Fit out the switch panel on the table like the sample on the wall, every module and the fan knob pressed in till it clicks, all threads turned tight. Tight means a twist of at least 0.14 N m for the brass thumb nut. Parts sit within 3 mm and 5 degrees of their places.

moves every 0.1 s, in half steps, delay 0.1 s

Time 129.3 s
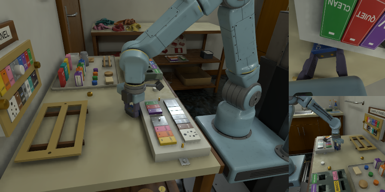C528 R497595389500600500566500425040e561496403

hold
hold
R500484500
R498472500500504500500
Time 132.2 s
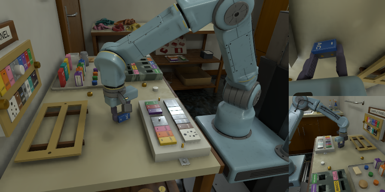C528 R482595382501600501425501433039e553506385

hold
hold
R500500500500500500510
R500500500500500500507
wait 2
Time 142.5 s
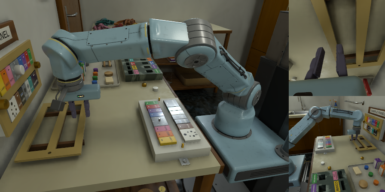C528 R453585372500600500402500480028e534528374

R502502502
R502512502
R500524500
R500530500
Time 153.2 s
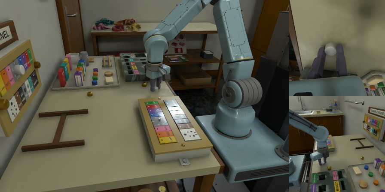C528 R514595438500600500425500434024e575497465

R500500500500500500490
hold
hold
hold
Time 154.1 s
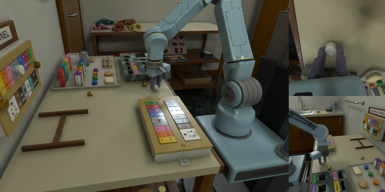C528 R514592437500600500425500434023e577496464

R499450445
R498468419
R499482405
R500488403
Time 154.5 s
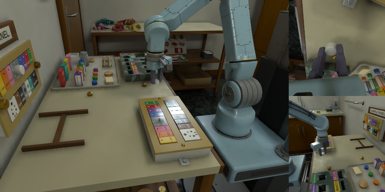C528 R513581427500600501425501434023e580493456

R500494403
R498496401
R498498401
R499500405
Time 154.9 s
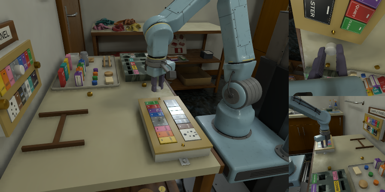C528 R514580405500600501425501434023e573492447

R500500403
R500500403
R499502405
R499504409
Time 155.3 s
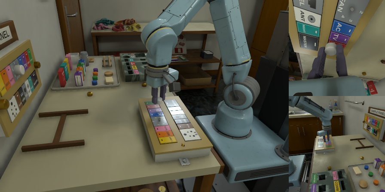C528 R514580385500600501425501434023e563494440

R498510431
R500512454
R501508478
hold
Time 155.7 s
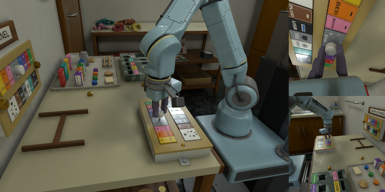C528 R514581369500600500424501434023e553497433

hold
hold
R500502500500498500500
R500504500
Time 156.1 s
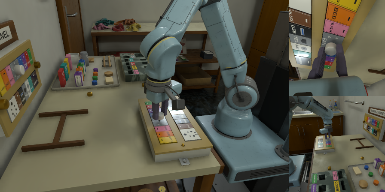C528 R514582368500600500425500434023e553498432

R500506500
R500508500
R500510500
R500512500
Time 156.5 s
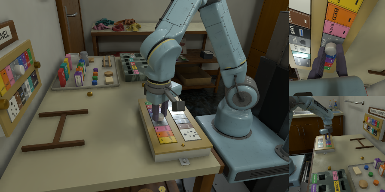C528 R514583368500600500425500434023e552498432

R500514500
R500514500
R500514500
R500518500
hold
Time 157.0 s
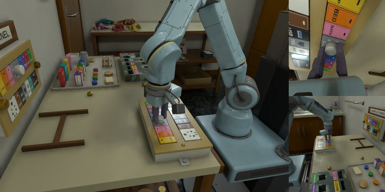C528 R514585368500600501425501434023e551499432

hold
R500520500
R500524500
hold
hold
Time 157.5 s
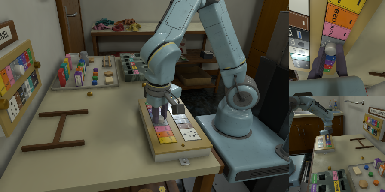C528 R514585368500600501425501434024e550499432

hold
R500512500
R500502500498500500510
R500500500
hold
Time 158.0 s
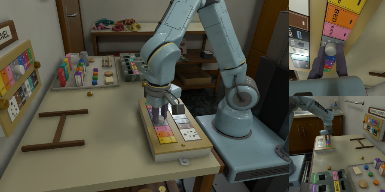C528 R514585368501600500425501434025e551499432

hold
hold
R500500500
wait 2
R498486500
R498472502500498500500
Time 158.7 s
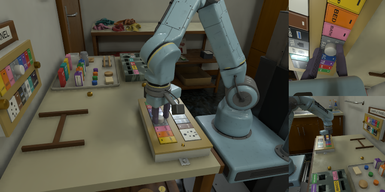C528 R514585368501600500425500434034e551499432

R498472518500490500500
R497480538500480500495
R495488562500466500500
R493494576500452502500
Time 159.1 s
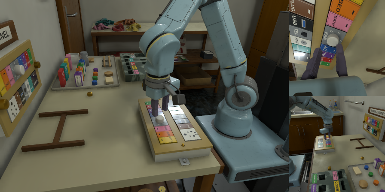C528 R513580372501600500430500428031e554497436

R491498588500444500500
R493498590500442500500
R493500592500442500500
R493500594502440500500
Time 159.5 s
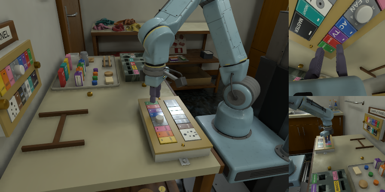C528 R511579390500600500463500407029e560497449

R491502594502440500500
R493502592500440500500
R493502594500440500500
R491502592500440500500
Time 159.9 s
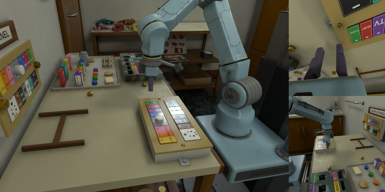C528 R509579413500600500512500401029e566502468

R491504592500438500500
R493506592500438500500
R493508588502438500500
R492512584502440500500e520534555
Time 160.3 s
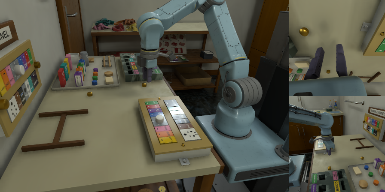C528 R508580430500600500550500413029e570507479

R493516572500446500500
R495522556500454500500
R498530534500470500500
R498536518500486500500
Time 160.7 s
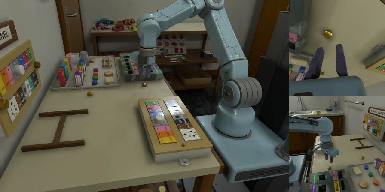C528 R506583446500600500580500440029e573513489

R499524506
hold
hold
hold
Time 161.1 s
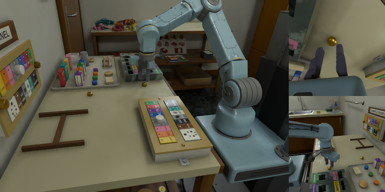C528 R506588448500600500584500445029e573516491

R500514500
R500526500
R500528500
R500524500
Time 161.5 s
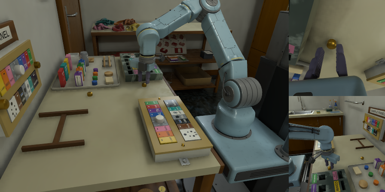C528 R506592448500600500584500445029e571517492

R498516502
R498508502
R498502502
hold
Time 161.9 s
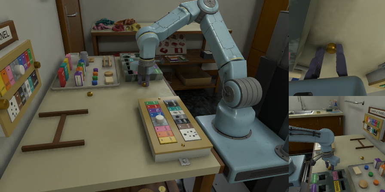C528 R505594448500600500584500445029e570518493

R500500500502500502489
hold
R500500500500500500500
hold
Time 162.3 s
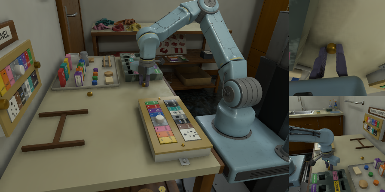C528 R505595448499600501584501445021e570518493

hold
R500500500500500500495
hold
hold
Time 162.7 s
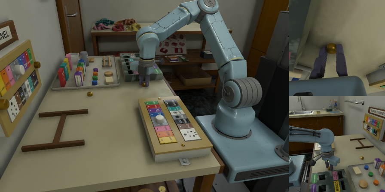C528 R505594448499600501583501445021e570518493

R500486500
R500468498
R503450490500498500500
R507444477500492500500e514478484
